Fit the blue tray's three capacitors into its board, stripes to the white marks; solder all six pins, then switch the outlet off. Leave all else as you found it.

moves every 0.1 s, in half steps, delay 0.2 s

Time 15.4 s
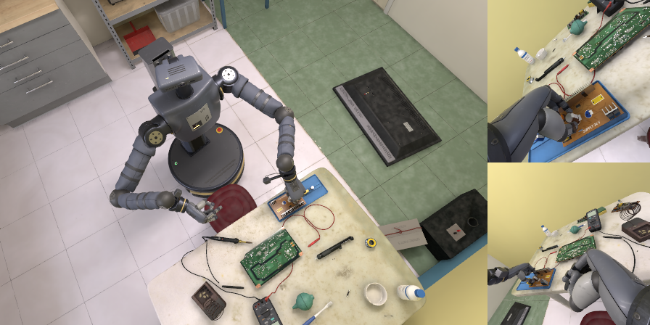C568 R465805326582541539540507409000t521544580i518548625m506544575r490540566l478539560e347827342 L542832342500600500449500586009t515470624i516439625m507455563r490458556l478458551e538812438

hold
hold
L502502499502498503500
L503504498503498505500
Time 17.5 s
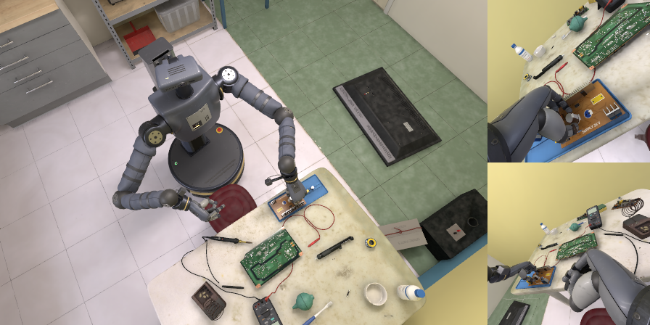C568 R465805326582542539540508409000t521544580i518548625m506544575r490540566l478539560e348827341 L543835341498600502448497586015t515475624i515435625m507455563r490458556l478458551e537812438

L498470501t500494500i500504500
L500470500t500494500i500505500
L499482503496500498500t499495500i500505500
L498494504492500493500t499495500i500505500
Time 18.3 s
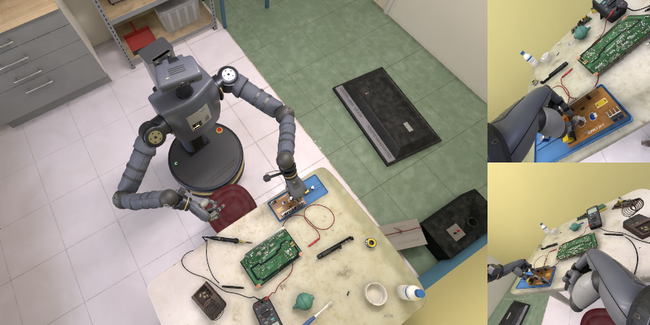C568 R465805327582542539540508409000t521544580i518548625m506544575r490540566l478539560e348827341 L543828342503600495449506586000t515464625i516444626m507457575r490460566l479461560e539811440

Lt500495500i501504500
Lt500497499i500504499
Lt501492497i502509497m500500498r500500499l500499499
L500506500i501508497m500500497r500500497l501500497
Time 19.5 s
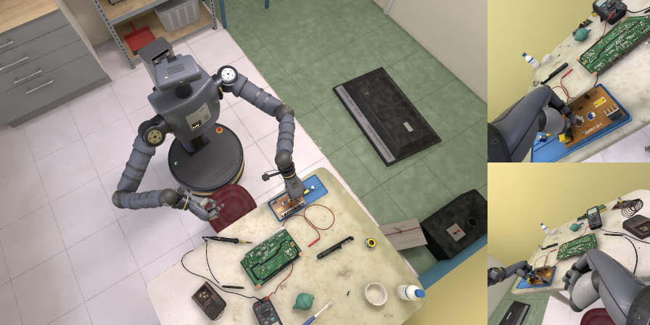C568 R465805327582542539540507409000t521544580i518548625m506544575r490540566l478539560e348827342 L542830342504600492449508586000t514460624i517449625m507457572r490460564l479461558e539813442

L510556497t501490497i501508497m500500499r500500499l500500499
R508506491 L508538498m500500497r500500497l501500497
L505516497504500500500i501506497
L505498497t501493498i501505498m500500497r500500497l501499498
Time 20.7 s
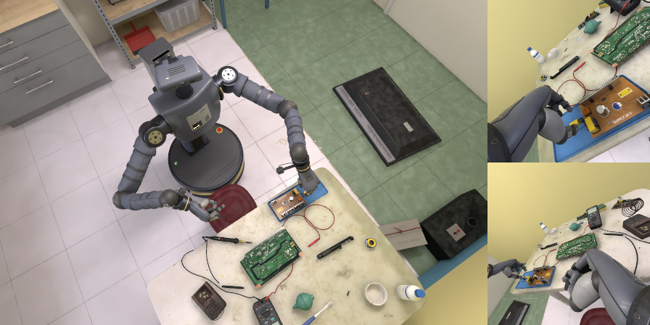C568 R466805326582542539540508409000t521544580i518548625m506544575r490540566l478539560e348827341 L562824352501600498449502586019t514477624i516429626m506457574r490460564l479461559e543808447

L518500508i500501500e504490507
hold
Lt500499500
L500506500i499501500
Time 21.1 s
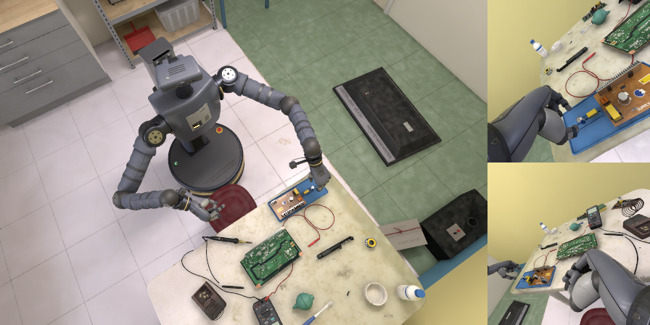C568 R465805326582542539540508409000t521544580i518548625m506544575r490540566l478539560e348827341 L568824355500600500449500586019t515477624i516430626m506457574r490460565l479461560e545806450

L500532500
L499556498t500497500i499505500
L499554498t500496500i500506500
L500536500i500506500
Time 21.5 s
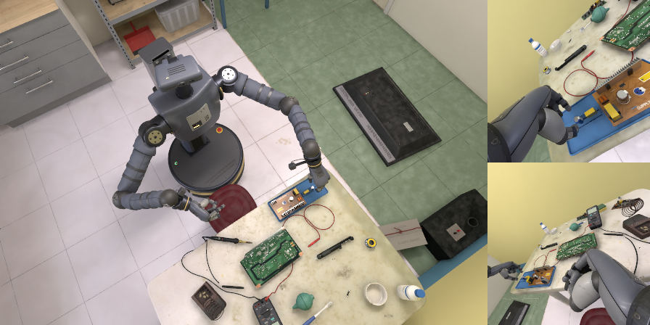C568 R465805326582542539540508409000t521544580i518548625m506544575r490540566l478539560e348827341 L568831355500600500449500586017t515476624i515431626m506457574r490460565l479461560e544810451

L500516500t500497501i501507500
Lt500497501i501506500
Lt500496500i501506500
Lt500494500i501506500
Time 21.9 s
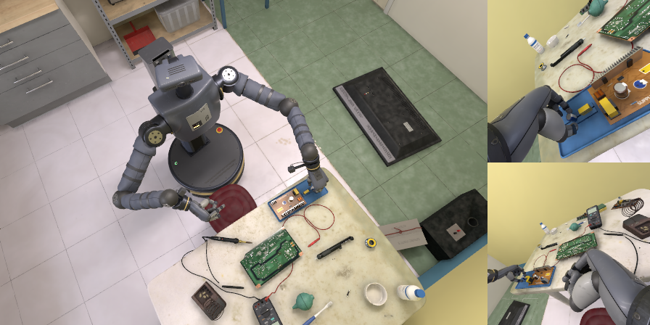C568 R465805326582542539540508409000t521544580i518548625m506544575r490540566l478539560e348827341 L569836355500600500449500586009t515471625i516439626m507457574r490460565l479461560e544812451

Lt500494500i500503500
Lt501496499i501506498
Lt501492497i502512496m500500498r500500498l500500498
Lt502486495i503517493m500500497r500500497l501500497
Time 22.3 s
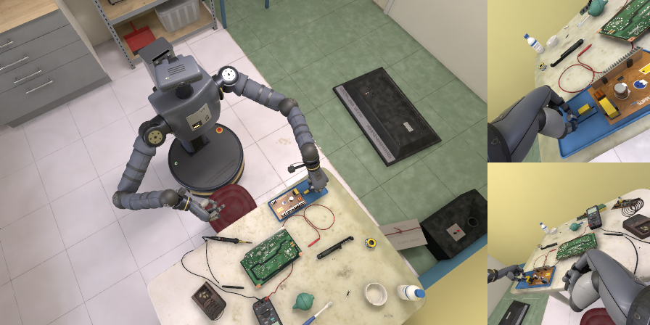C568 R465805326582542539540508409000t521544580i518548625m506544575r490540566l478539560e348827341 L569835355500600500449500586004t515468625i516441627m506457574r490460565l479461560e544812451

Lt501485495m500500497
Lm500500497r500500497l501499497
L498498501m500500497r500500497
L498490501m500500497l500500498
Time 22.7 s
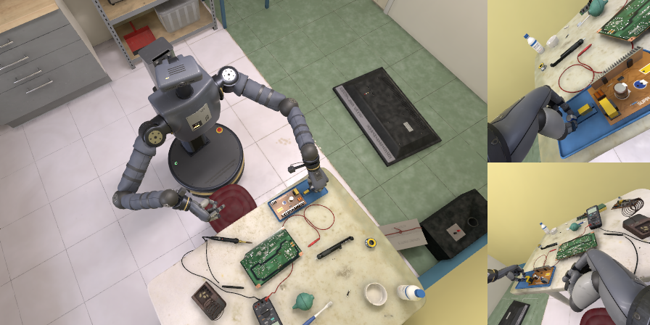C568 R465805326582542539540508409000t521544580i518548625m506544575r490540566l478539560e348827341 L569836355500600500449500586003t515468624i516443626m507457571r491460562l479461556e544812451

L500478500m500500497r499500497l500500498
L496452498
L487432494m500500497r500499497l500499498
L459446480
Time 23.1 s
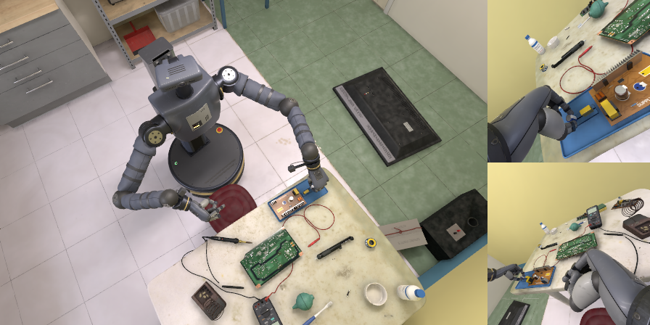C568 R466805326582542539540508409000t521544580i518548625m506544575r490540566l478539560e348827341 L568830355500600500449500586003t514468624i517443626m507457567r490460559l479460554e544810450

L430474466t503486496m500500497l500499498
R500500500 L415492457
L410498455m500499498r499499499l500499499e479494459
L408502456
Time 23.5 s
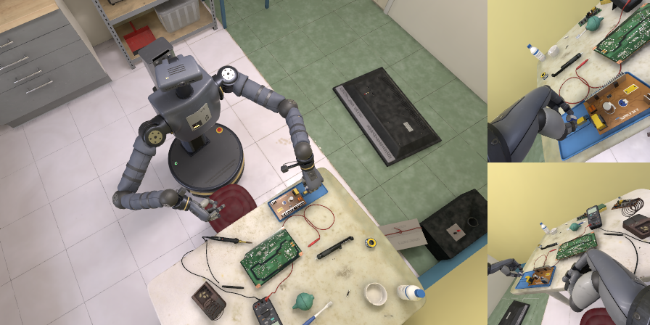C568 R465805326582542539540508409000t521544580i518548625m506544575r490540566l478539560e348827341 L555823348500600500449500586003t515468624i517443626m507456564r490459557l478459551e541807443

L414506459
L434520469
L457536481
L479544491
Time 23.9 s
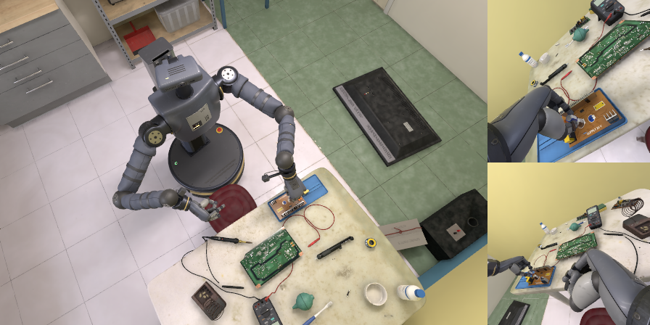C568 R465805326582542539540508409000t521544580i518548625m506544575r490540566l478539560e348827341 L537825340500600500449500586004t515468624i517443626m507455563r490458556l478458551e536807435

L492540498
L498524501
hold
hold
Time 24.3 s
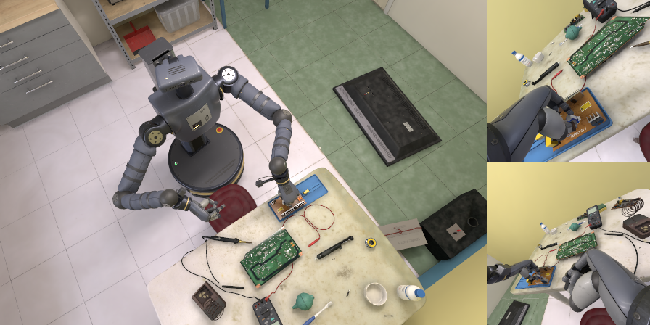C568 R466805326582542539540508409000t521544580i518548625m506544575r490540566l478539560e348827341 L534833338500600500449500586004t515468624i517443626m507455563r490458556l478458551e535812435

hold
L503500498506496506500
L504502495511492512500
L504504495509494508500
L503506498
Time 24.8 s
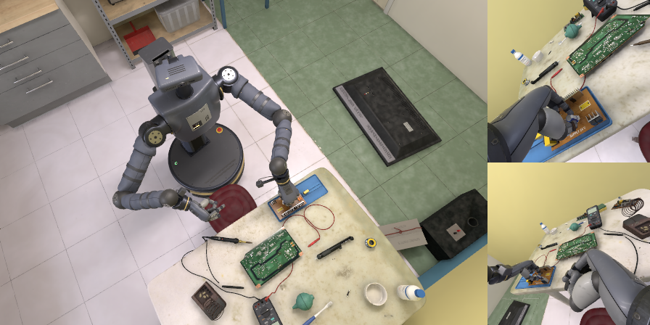C568 R466805327582542539540508409000t521544580i518548625m506544575r490540566l478539560e348827341 L535833338497600503447496585004t515468624i517443626m507455563r490458556l478458551e534810432

L504504500
L503506501
L500514500
L500518500
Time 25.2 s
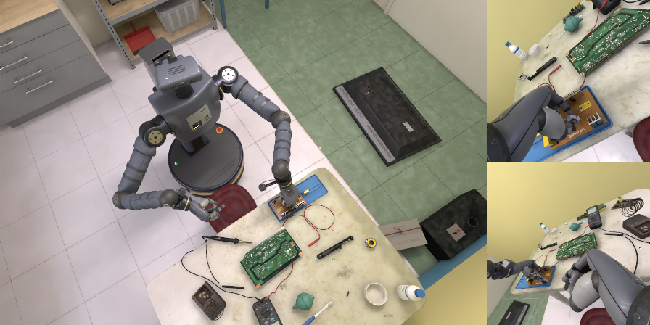C568 R466805327582542539540508409000t521544580i518548625m506544575r490540566l478539560e348827341 L535834338494600506446492584004t515468624i517443626m507455563r490458556l478458551e533810432

L501516502
hold
hold
Li502514495r500499499
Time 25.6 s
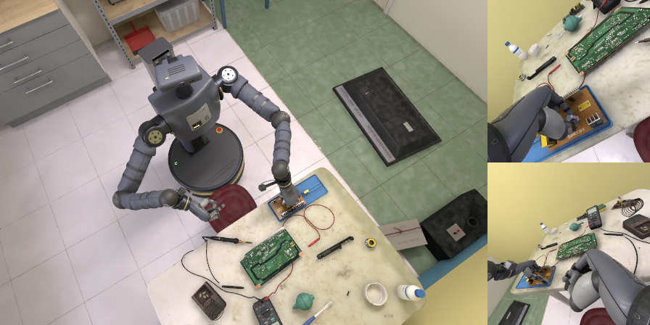C568 R465805327582542539540508409000t521544580i518548625m506544575r490540566l478539560e348827341 L535835338495600505446493584004t516468624i517443625m507455563r490458556l478458551e533811432

Lt501489497i501510497r500499500
L500504500t500496499i500504499
L500498500t500501500i500499500r500501500
L501498502t500502500i500498500
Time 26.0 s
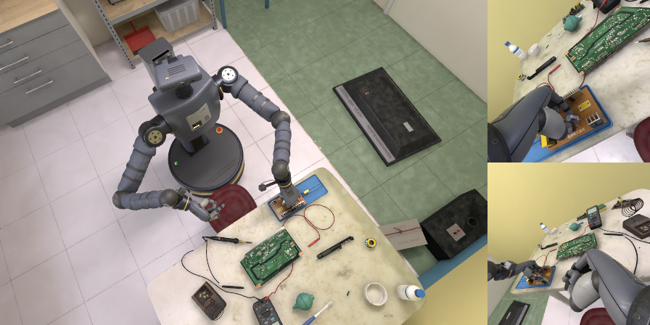C568 R465805327582542539540508409000t521544580i518548625m506544575r490540566l478539560e348827341 L535835338495600505446493584004t516468624i516443626m507455563r490457556l478458551e533811432

L501498502t500503500i500497500
Lt500504500i500496500
L500494500t500504500i499493500m500499503r500501502l501502502
L500486500t500501500m500501504r500501506l501503503
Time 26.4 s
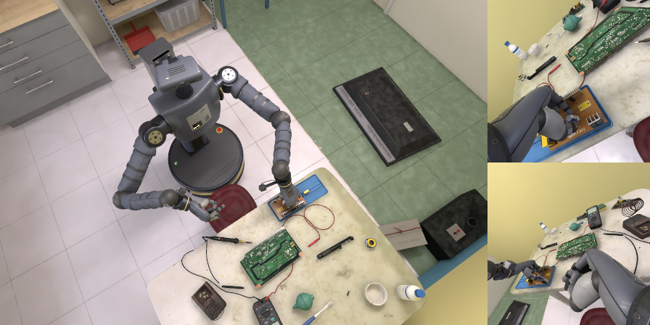C568 R465805326582542539540508409000t521544580i518548625m506544575r490540566l478539560e348827341 L535835338494600506446492584009t515471625i516440626m507455563r490458556l478458551e533811432

L500476500t500493500i500506500m500501511r500501510l501502508
L500472500i500506500l500501507
L500472500499500498500t500493500i501508500
L498482504493502495500t500494500i501507500r500500501e510492510
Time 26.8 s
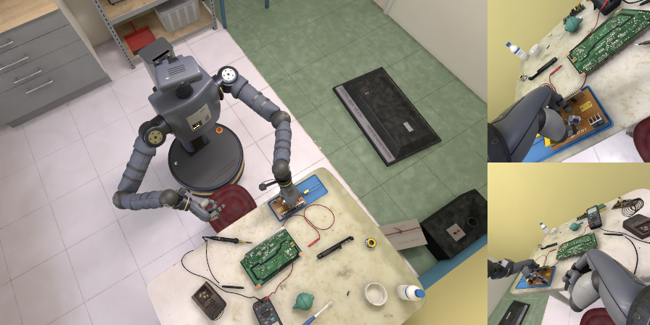C568 R465805326582542539540508409000t521544580i518548625m506544575r490540566l478539560e348827341 L535831338494600506446492584008t515470625i516438626m507457571r490460564l479461557e533808431

L496492505488504491500t500495500i501507500
L497498506484504488500t500495500i501507499
L498500504485504490500t499495500i500504499
L499500503492504493500t500494500
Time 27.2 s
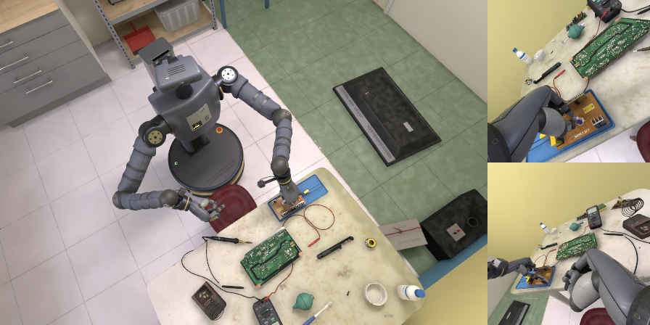C568 R466805327582542539540508409000t521544580i518548625m506544575r490540566l478539560e348827341 L535828338499600499447500585000t515463625i517446626m507456575r490460566l478461560e536809435

Lt500495498i500505498m500500499
Lt501495498i501506498m500500497r500500497l501499498
hold
Lm500500497r500500497l501500497
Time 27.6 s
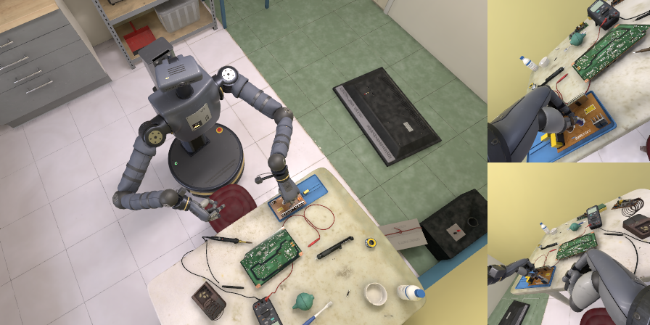C568 R465805326582542539540508409000t521544580i518548625m506544575r490540566l478539560e348827341 L535828339504600494449507586000t515460625i517448626m507456574r490460566l478461560e537810437

L500506500m500500497r500499498l500500498
L500514500m500500497r500499498l500500498
L500520500r500499498
L502522499
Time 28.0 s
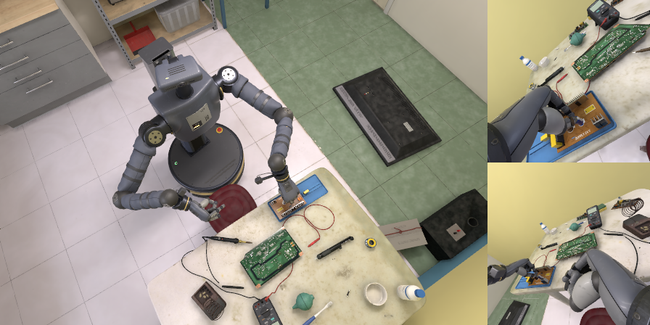C568 R465805326582542539540508409000t521544580i518548625m506544575r490540566l478539560e348827341 L535829339503600494449507586000t515460625i517449625m507456570r490459562l479460556e537811437

L503524501t500494498i501507498
L504534500t501489496i502512496m500500499r500500499l500499499
L506540499t502485495i503516494m500500497r500499497l500499498
L506548499
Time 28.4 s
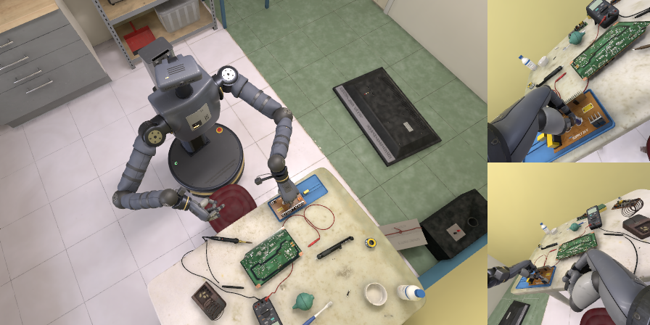C568 R465805327582542539540508409000t521544580i518548625m506544575r490540566l478539560e348827341 L535831338504600493449508586000t515460624i517449626m507456569r490459561l479460555e537813437

L508552498m500500497r500499497l500499498
L508550498t502486495m500500497l500499498
L506532499i503515494m500499498r499499498l500499498
L503512498
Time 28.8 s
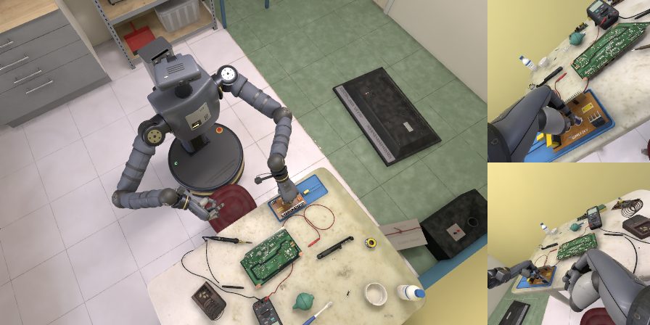C568 R465805327582542539540507409000t521544580i518548625m506544575r490540566l478539560e348827341 L535831339504600492450509586000t515459624i517449625m507456565r490458558l478459553e537813438

L501494497m500499499
L500478500t500486495i498515493
L517462509t500493497i496508496m500501502r500501502l501501501
L537460520497500499500t500505499i495495499m500501506r501503504l501502505
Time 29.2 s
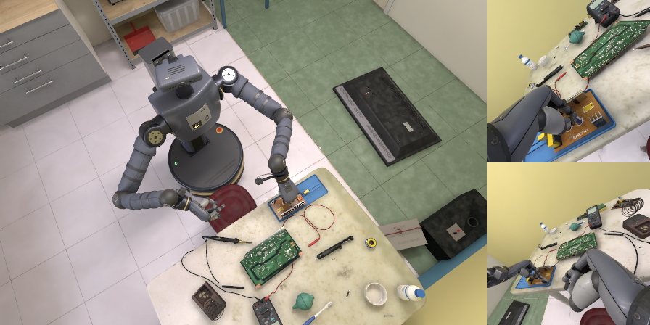C568 R466806326582542539540508409000t521544580i518548625m506544575r490540566l478539560e348827341 L535830338503600494449507586000t516459624i523451625m507455563r490457556l478458551e537812437

L567478533496500498500t500513500i496484500m500501510r500502508l501502507e527488540
L587496542495500496500t500513500i497483500m499500509r500501507
L596502546494498497500t500510501i498487501l500501504
L589502543r500500502
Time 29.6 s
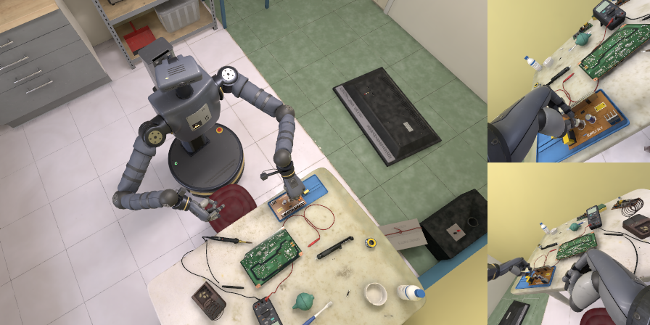C568 R465805326582542539540508409000t521544580i518548625m506544575r490540566l478539560e348827341 L546824344505600492449509586003t515467624i516441625m507456571r490460563l479460557e542809444

L554502526497500499500
L517500509r500500501
L500500500
hold
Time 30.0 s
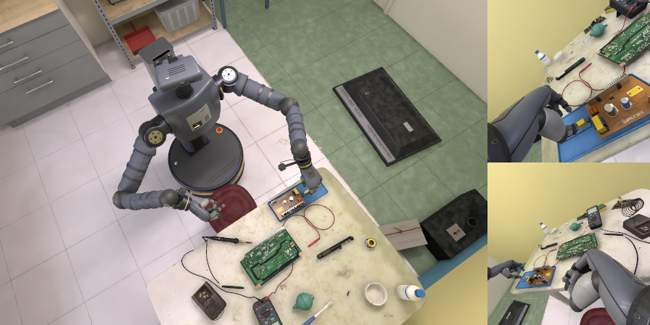C568 R466805327582542539540508409000t521544580i518548625m506544575r490540566l478539560e348827341 L561824351506599489449512585014t515474625i515433625m506456575r490460566l478461560e545811451

L500506500
L500532500
L500556500t500495500i500504500
L502554499t500494500i500505500
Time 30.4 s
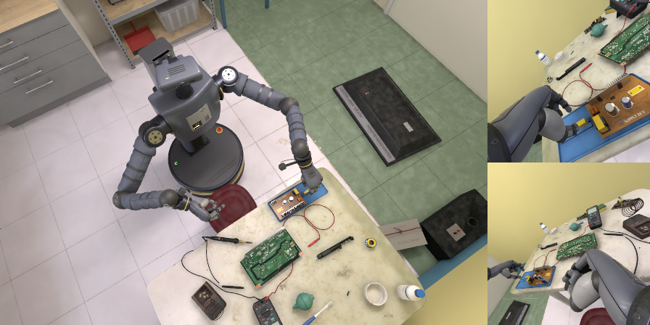C568 R465805327582542539540508409000t521544580i518548625m506544575r490540566l478539560e348827341 L561825351506599489449512585014t515474625i515433625m506456575r490460566l478461560e545812452

L500536500t500494500i500505500
L498516501t500495500i501506500
Lt500495500i501506500
Lt500495500i501506500
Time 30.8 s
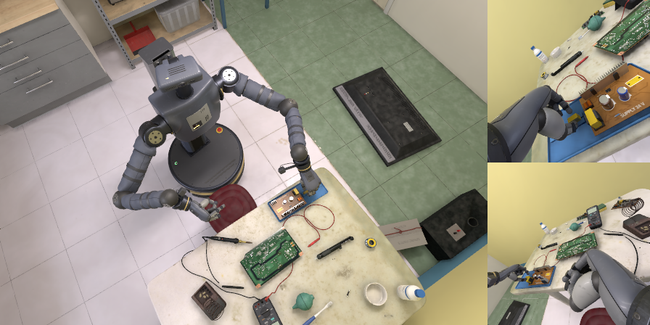C568 R466805326582542539540508409000t521544580i518548625m506544575r490540566l478539560e348827341 L561835351506599489449512585006t515468625i515438626m506456574r490460566l478461560e544816453

Lt500495500i500506500
Lt501493498i501507498m500500499r500500499l501500499
Lt501487495i502513494m501500497r500500497l501500497
Lt502481492i504519491
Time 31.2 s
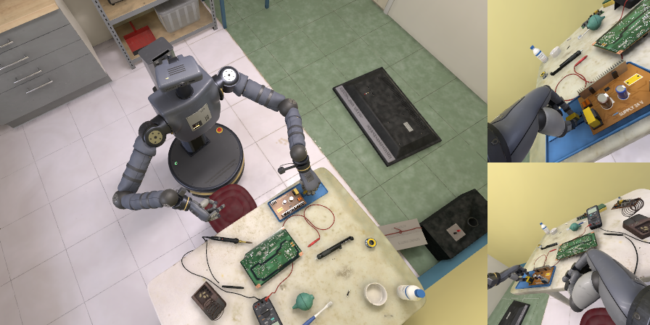C568 R465805326582542539540508409000t521544580i518548625m506544575r490540566l478539560e348827341 L561835351506599489449512585001t515465625i516442627m506456574r490460566l478461560e544816453

Li503518492m500500497r500500497l501500497
Lt502481493i502518493m500500497r500500497l501499497
Lm500500497
L499498498m500500497r500500497l500500498
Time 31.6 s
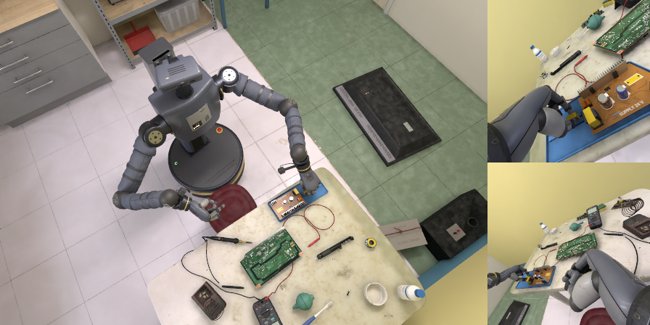C568 R466805326582542539540508409000t521544580i518548625m506544575r490540566l478539560e348827341 L561836351506599489449512585000t516464624i518444625m506456571r490460563l479461556e544816453

L500490500i501519492m500500497r500499497l500500498
L499478498
L496452498m500500497r500499498l500499498e504468491
L486434492
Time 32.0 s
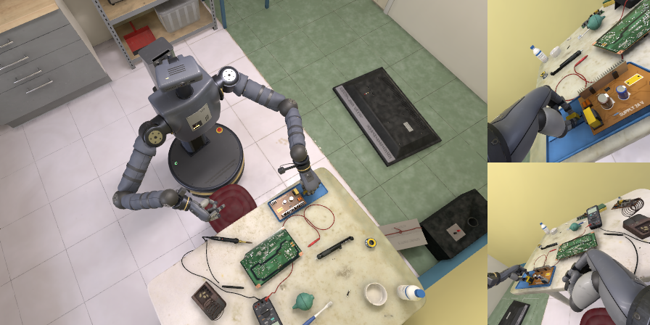C568 R466805326582542539540508409000t521544580i518548625m506544575r490540566l478539560e348827341 L561834351506599489449512585000t515464624i516443626m506456567r490460559l479461553e544815453

L461446476499500498500m500500497r500499498
L433476460
L420494449499500498500m500499498r499499499l500499499
L415498445497500499500
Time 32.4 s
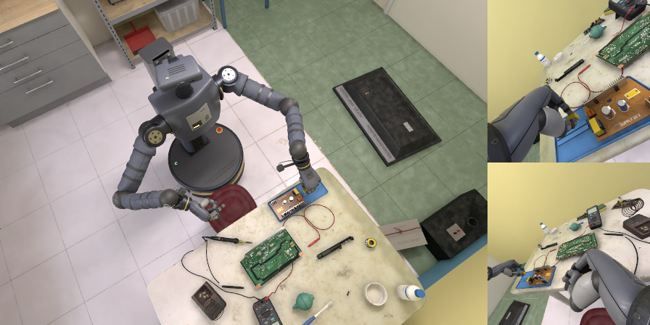C568 R465805327582542539540508409000t521544580i518548625m506544575r490540566l478539560e348827341 L555823347506599489449513585000t515464624i516443626m506456564r490459557l479460552e543809446

L413500446497500499500
L418506450497500499500r500499499
L438522464497500499500
L459536477
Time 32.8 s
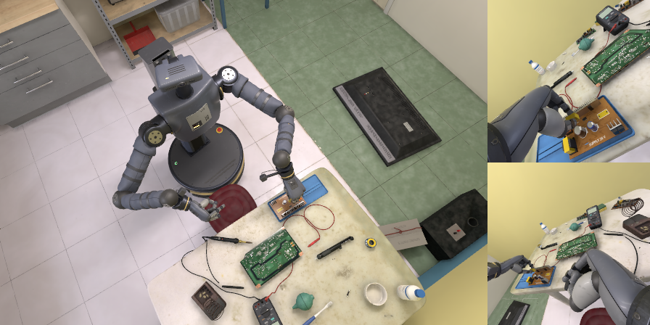C568 R465805326582542539540508409000t521544580i518548625m506544575r490540566l478539560e348827341 L537823335507599488449514585000t515464624i516443626m506455563r490458556l478459551e535810434

L479542491e494518497
L492540498e500514504
L498524501
hold
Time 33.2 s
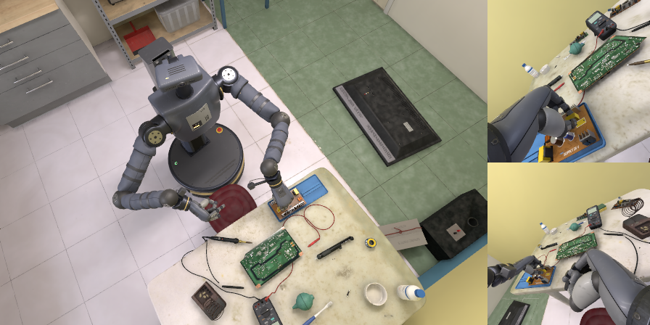C568 R465805326582542539540508409000t521544580i518548625m506544575r490540566l478539560e348827341 L529831331508599487449515585000t515464624i516443626m506455563r490457556l478459551e533813432

hold
hold
hold
L503502501498494504500
L504504500496488505500
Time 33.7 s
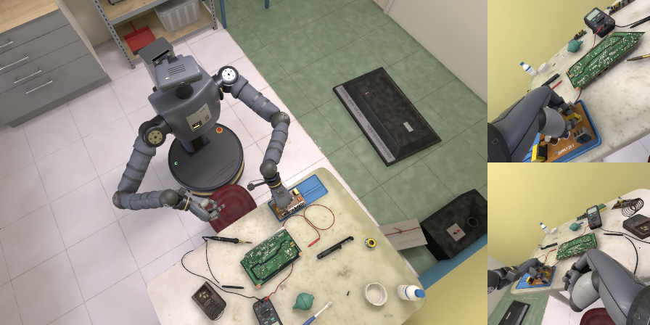C568 R465805326582542539540508409000t521544580i518548625m506544575r490540566l478539560e348827341 L528833331507599487449515585000t515464624i516443626m506455563r490457556l478459551e533814433

L504504500498492504500
L502504499
L502506499
L503508501
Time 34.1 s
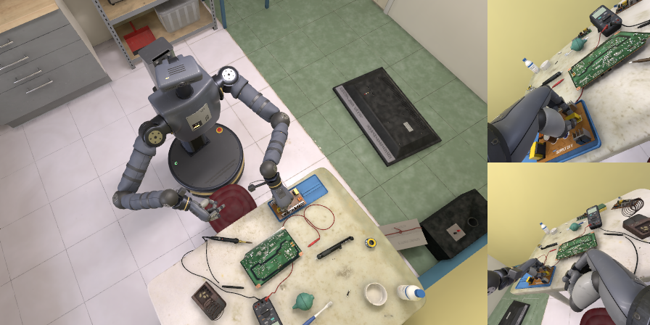C568 R465805326582542539540508409000t521544580i518548625m506544575r490540566l478539560e348827341 L529833331505599485445515582000t515464624i516443626m506455563r490457556l478459551e533815433

L503520501
L502532499
L502528499
hold
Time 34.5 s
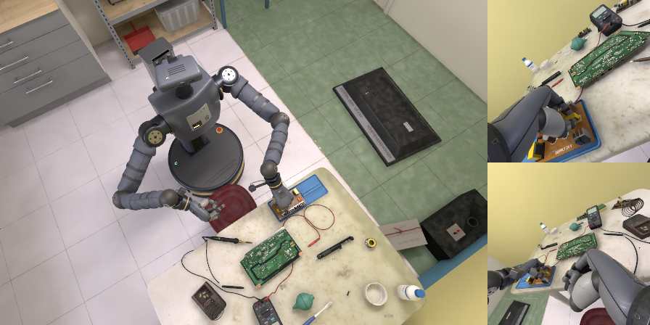C568 R465805327582542539540508409000t521544580i518548625m506544575r490540566l478539560e348827341 L529835331506599484445516582000t515463624i516443626m506455563r490457556l478459551e533816433

L503520501
hold
Lt502487496i502515495
L503510501t501496499i501505499
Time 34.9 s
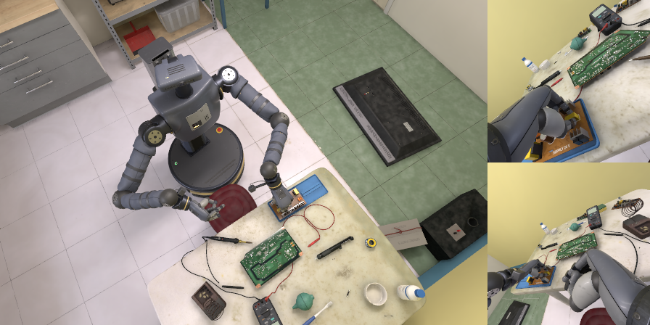C568 R465805327582542539540508409000t521544580i518548625m506544575r490540566l478539560e348827341 L529836330506599484445516582000t515463624i516443626m506455563r490457556l478459551e533816433

L503502501t500501500i500499500
L502500499t500503500i500499499
L500498500t500503500i500498499
Lt500504500i500496500
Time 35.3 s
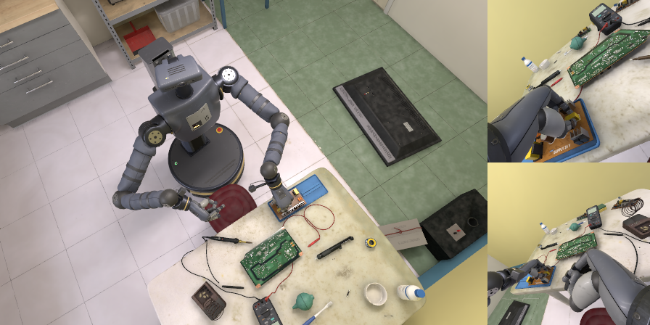C568 R465806326582542539540508409000t521544580i518548625m506544575r490540566l478539560e348827341 L529835330505599485445515582002t515465624i516441626m506455563r490457556l478459551e533816433

L500496500t500506500i499495500m500501505r500500503l500500503
L500488500t500507500i499494500m500501504r500501504l500501503
L500480500t500503501i500502501m500501511r500502510l501502508
L500478500t500501501i500503501
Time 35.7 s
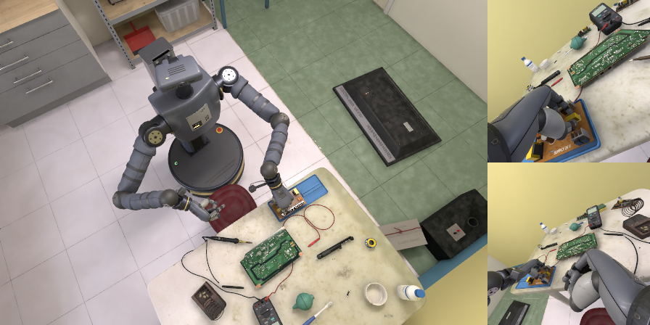C568 R465805326582542539540508409000t521544580i518548625m506544575r490540566l478539560e348827341 L529834330505599485445515582007t515469624i516438625m507456566r490458558l478459553e533815433

L500478500t500500501i500506500
L500484500503504498500t500501500i501507500
L502492499506506499500i501507500
L501498497506506499500t500497499i501506499
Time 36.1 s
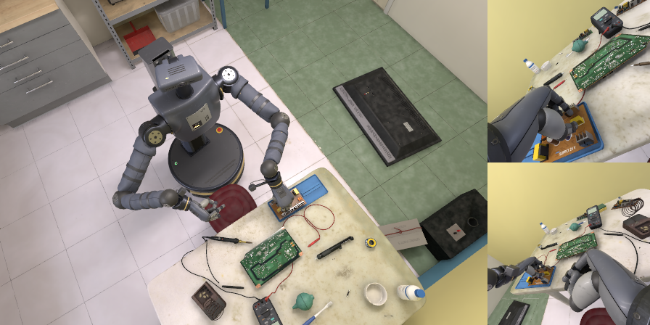C568 R465805326582542539540508409000t521544580i518548625m506544575r490540566l478539560e348827341 L529830330506599486446515583006t515470625i516443626m507456574r490459566l479461559e533813432

L499500498504506500500t501489498i501509497m500500499r500500499l500500499
L499500498503504498500t500496500i500502500m499500500r500501500l500501500
L500498500t500496500l500500501
Lt500497501l500500501
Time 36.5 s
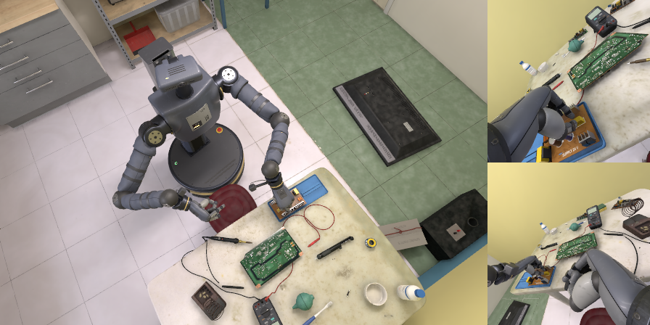C568 R465805326582542539540508409000t521544580i518548625m506544575r490540566l478539560e348827341 L530830330506599490449512585000t515464624i517451625m506456574r490460566l479461559e532812431

Lt500496500
Lt500495500m501500500
L500506500t500494500r500499500
L498514501t501495498i501505498r500499499l501500499
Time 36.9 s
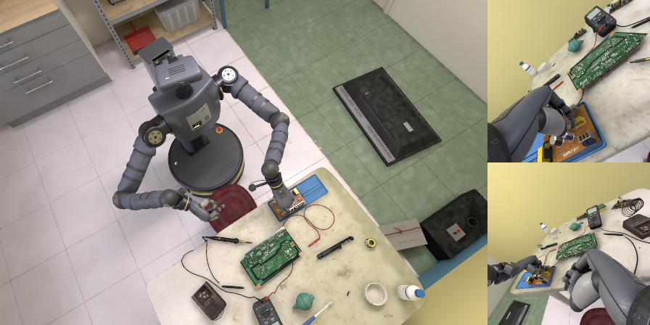C568 R465805326582542539540508409000t521544580i518548625m506544575r490540566l478539560e348827341 L530830330506599490449512585000t515462625i517449625m506456574r490460566l478461560e532811431

L501520502t500494498i501507498m500500497r500500497l501500497
L503522501t500496498i501506498r500500497
L503524501m500500497r500500497l500500497
L504530500t501493498i501508498m500500497r500499498l500499498
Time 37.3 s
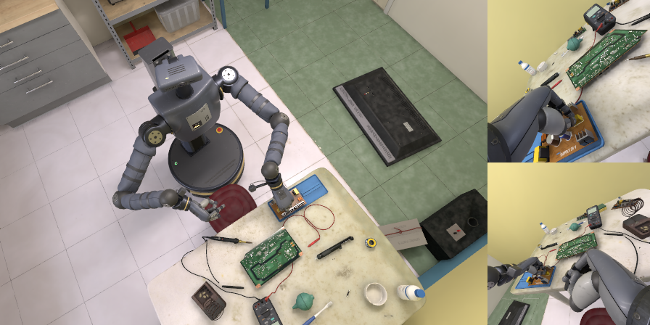C568 R465805327582542539540508409000t521544580i518548625m506544575r490540566l478539560e348827341 L530832330507599489449513585000t515460624i517449625m506456572r490460564l479461558e532813431

L506540499t501490497i501508497r500499498
L509548499t503480493i504519492m500500497r500499498l500499498
L509550499504500502500m500500497r500500497l500499498
L510548497m500500497r500500497l500499498
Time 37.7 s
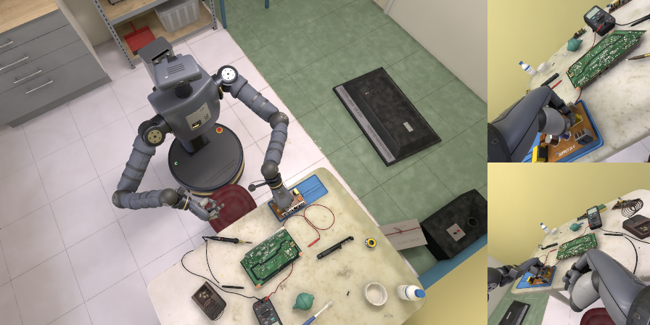C568 R465805327582542539540507409000t521544580i518548625m506544575r490540566l478539560e348827341 L529833331507599488450514585000t514457623i516448626m506456569r490459561l479460555e532814432

L507532496m500500497l500499498
L505510497m500500497r500499498l500499498
L503494498r500499498l500499498e502484496
L503478498t503483493m500499498
